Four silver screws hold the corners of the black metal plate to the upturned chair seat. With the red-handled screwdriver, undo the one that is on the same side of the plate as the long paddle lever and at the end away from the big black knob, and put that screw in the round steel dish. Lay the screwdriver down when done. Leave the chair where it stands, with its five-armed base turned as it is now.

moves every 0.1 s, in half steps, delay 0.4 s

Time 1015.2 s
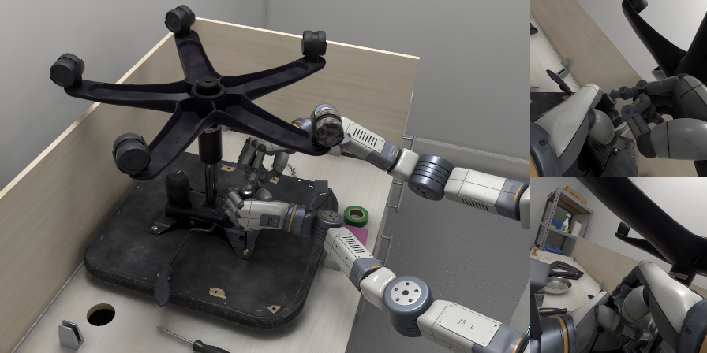C539 R500697482456570443432433470000t521544580i517550625m506544574r490540566l478539560e595702501 L489706494439495579578509562022t515501625i519463573m506465572r490461606l474448607e569704415

L509498506500528500500t500499500
L515498508500544500500t500499500i500502501m500500501
L523498508500562500500t500502500i500503501
L527498507500568502500t500502500i500501501
L522500503500552500500t499500500i500501500
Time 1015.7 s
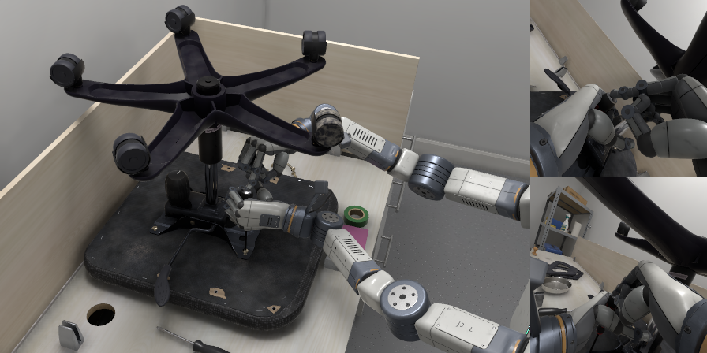C539 R500697482456570443432433470000t521544580i517550625m506544574r490540566l478539560e595702501 L490706495446495584584509554021t515501624i520464573m506465573r490461606l474448607e565706409

L514502501500534500500t500498500i500499499
L510502500500526500500i500499498
L509502498500522500500i500498498
Ri499504501 L508502500500520500500t500501500
L504502499498512500500t500501500i500499500
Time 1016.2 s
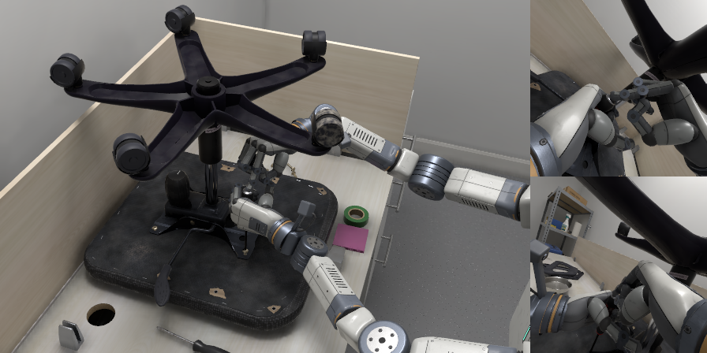C539 R500697482456570443432433470000t521544580i517549625m506544574r490540566l478539560e595702501 L498705497491494599599510509020t515501624i520466574m506465574r490461606l474448607e557708393

Lt500499500i500501502
R498502500 L500500500t500499500i501502503
Li501502502
Ri500502500 Lt500501500i500502502
Li500502500m500499498
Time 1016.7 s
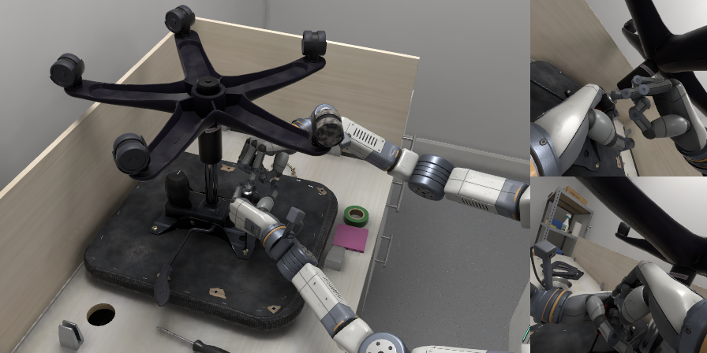C539 R500697482456570443432433470000t521544580i517551625m506544574r490540566l478539560e595702501 L500705496505495600599509495021t515501624i520464573m506465574r490461606l474448607e557710391

R500504500 Lt500500499i499500495m500500495
Lt500499500m500499495
R498502500 Li499499496m500499495
R498502500i499504501 Lt500500501i499500498m499498496
Lt500501500m499498496
Lt500500499m499498496
Ri499503500 Lt500500499
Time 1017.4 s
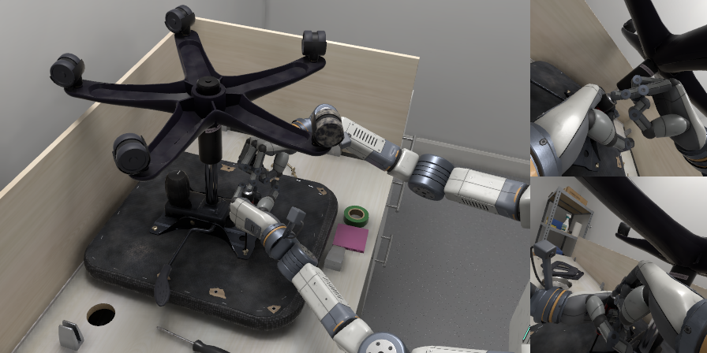C539 R500697482456570443432433470000t521544580i517549625m506544574r490540566l478539560e595702501 L500705496505495600599509495019t515500624i520466571m506464569r490461606l474448607e557710391

Lm500498497
Lm500497498
hold
Ri499502500 Lm501496499
hold
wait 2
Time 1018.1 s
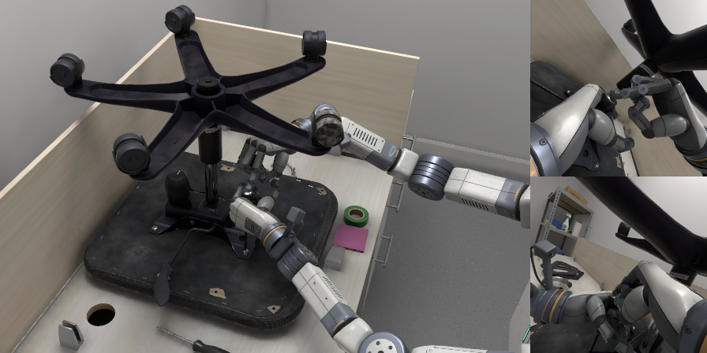C539 R500697482456570443432433470000t521544580i517550625m506544574r490540566l478539560e595702501 L500705497505495600599509495020t515500624i519466570m505462565r490461606l474448607e557710391

hold
L496498499502490500500
Ri499501500 L492498500502480500500e501496506
L489500502500476502500e502494511
R500504500 L489502502500474502500
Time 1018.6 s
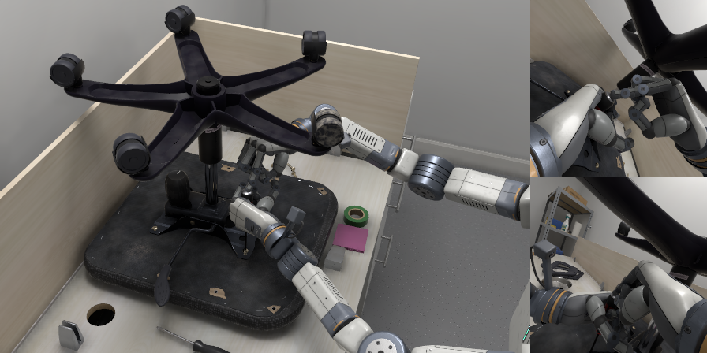C539 R500697482456570443432433470000t521544580i517551625m506544574r490540566l478539560e595702501 L500705496505495600599509495021t515500624i519466570m506461566r490461606l474448607e557710391

L480502499500454500500e512488536
R500502500 L472502497500436500500m499498497e525482568
L475502494498436500500t500499501e536484581
L480502491500446500500m498498497
L483502492500458500500
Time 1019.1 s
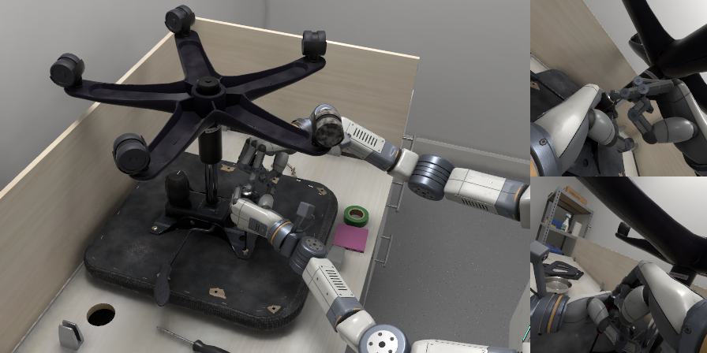C539 R500697482456570443432433470000t521544580i517550625m506544574r490540566l478539560e595702501 L497705497484494599598510517021t515500624i519466570m506461566r490461606l474448607e558709394

L491502496500476500500
R498504500i499503500
hold
hold
Lt500501499i500502503m500501505
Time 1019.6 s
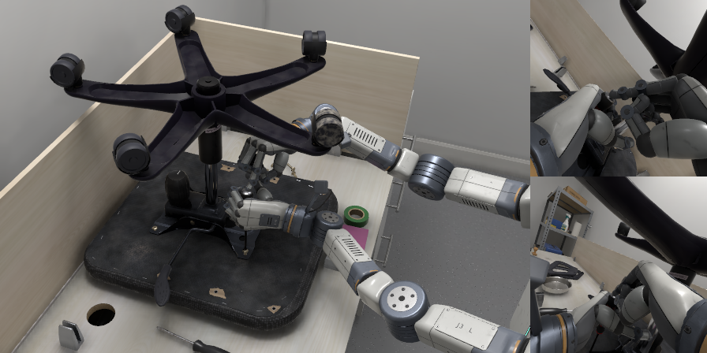C539 R500697482456570443432433470000t521544580i517549625m506544574r490540566l478539560e595702501 L489705494440495580579509561020t515499625i519466570m505462565r490461606l474448607e568705413

R499502498i499504500 Lm500500507
Lt500501500i500501504m501499508
Lt500501500i500501504m501499508
Li500501504m501500505
Lt500499500m500503502
Ri499504501 Li499501500m499504499
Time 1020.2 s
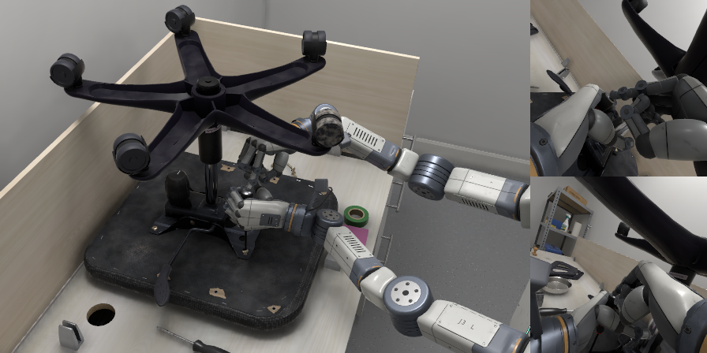C539 R500697482456570443432433470000t521544580i517549625m506544574r490540566l478539560e595702501 L489705494438495579578509562019t515500624i519468572m504463569r490461606l474448607e570704415

Li499500497m499503498
Ri499506501 Li499500495
Ri499505501
Li501499496
Li501498498
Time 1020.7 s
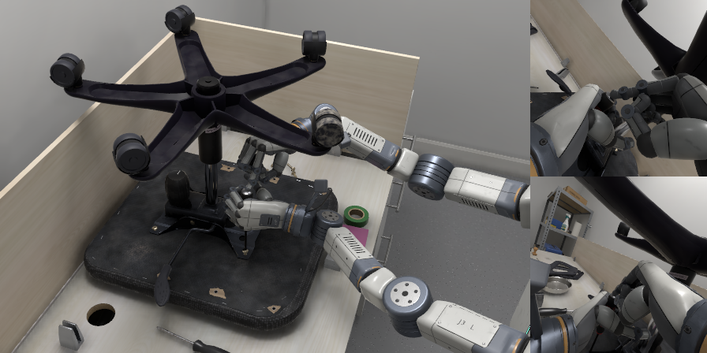C539 R500697482456570443432433470000t521544580i517550625m506544574r490540566l478539560e595702501 L489706494439495579578509561017t515499624i519469577m505465576r490461606l474448607e569704415

L502500500500502500500i502498500
L507500504500518500500i501499504
L511498507502534500500i501500506
L519498507502554500500i500500505
L527498509500570502500i499501502e451502408
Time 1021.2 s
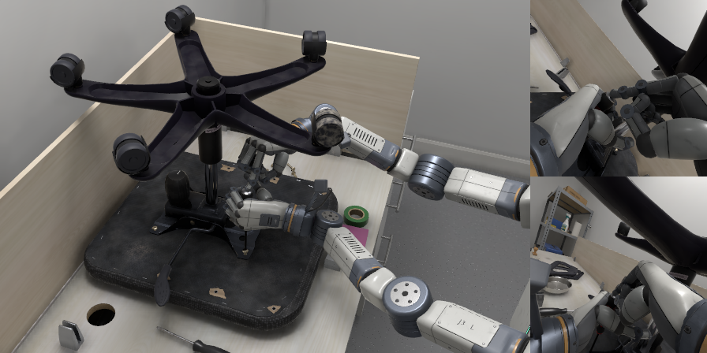C539 R500697482456570443432433470000t521544580i517551625m506544574r490540566l478539560e595702501 L489705494439495579579509561017t515499624i519468571m504466574r490461606l474448607e569704415

R500502500 L526500504500562502500i498502498e466494430
Ri499503500 L518500500498542500500i497503495e483498461
L514500501500530500500i498502493e493502478
L511500498500526500500t500501500i499501493e496504485
L508502500500524500500i501500496e500506492
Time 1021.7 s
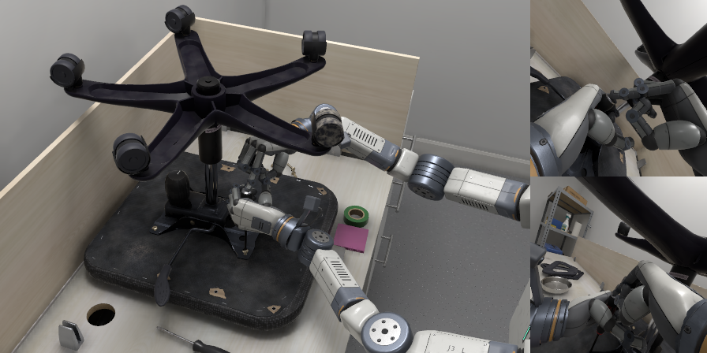C539 R500697482456570443432433470000t521544580i517551625m506544574r490540566l478539560e595702501 L496705496482494598598510518017t515499624i519468577m504466574r490461606l474448607e557706395

Ri499505501 Li502499500
L502502500i503498505
Ri499505501 Li503498507
Li502498508
L500500500500500500500i500498507
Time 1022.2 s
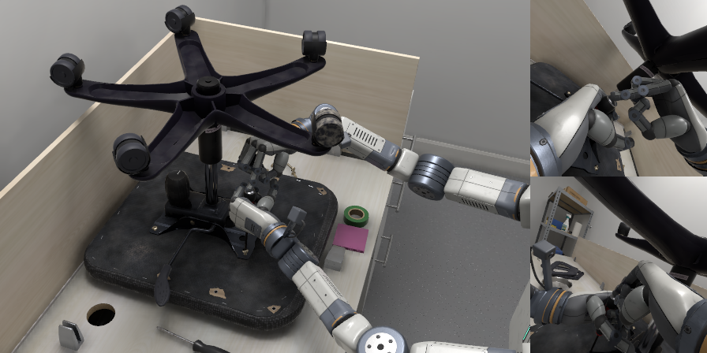C539 R500697482456570443432433470000t521544580i517550625m506544574r490540566l478539560e595702501 L500705496505495600599509496017t515500624i518469570m504466574r490461606l474448607e556707391

Li498499504
Li498498497m501499496
Li499500495m501499495
Li499502493m501499495
Li500502492m500498496
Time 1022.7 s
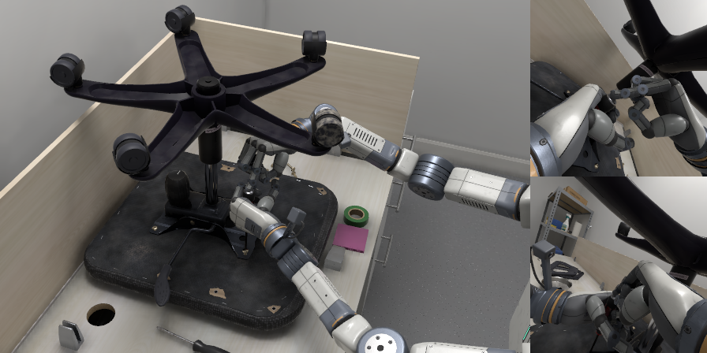C539 R500697482456570443432433470000t521544580i517551625m506544574r490540566l478539560e595702501 L500705496505495600599509496019t515500624i520467580m504466574r490461606l474448607e556708391

Li501502492m500498496
Li502500494m500498496
Ri499503500 Li502498497m501498496
Li501496501
Li500495502
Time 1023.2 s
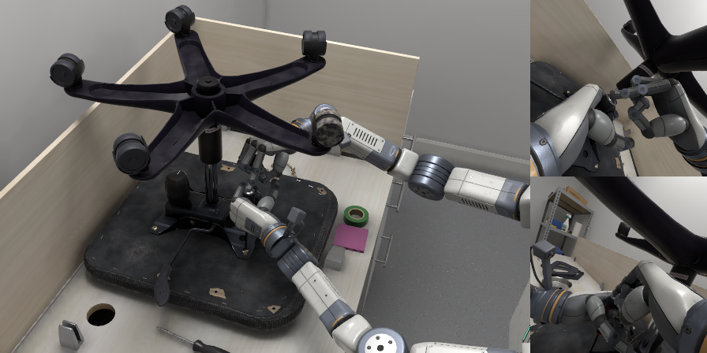C539 R500697482456570443432433470000t521544580i517551625m506544574r490540566l478539560e595702501 L500705496505494600599509496019t515500624i519467571m505465569r490461606l474448607e556707391

Ri499502500 Li499495502m500497498
hold
hold
hold
L494500501500488500500
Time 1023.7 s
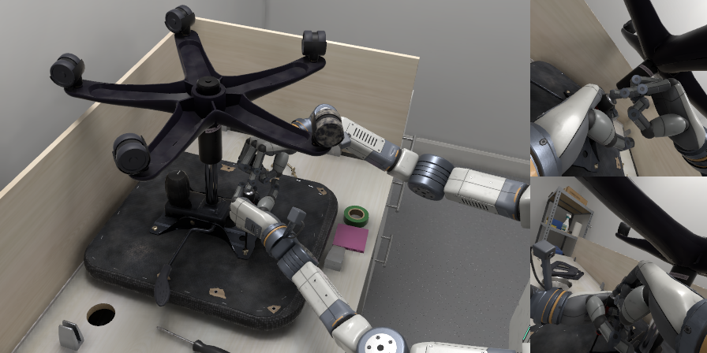C539 R500697482456570443432433470000t521544580i517551625m506544574r490540566l478539560e595702501 L500705497505494600599509496021t515500624i521463570m506464567r490461606l474448607e556707391

Ri500501500 L489500502500478500500
L489502503500472500500
L484502500500462500500
L476502498498442500500
L472504497499434498500
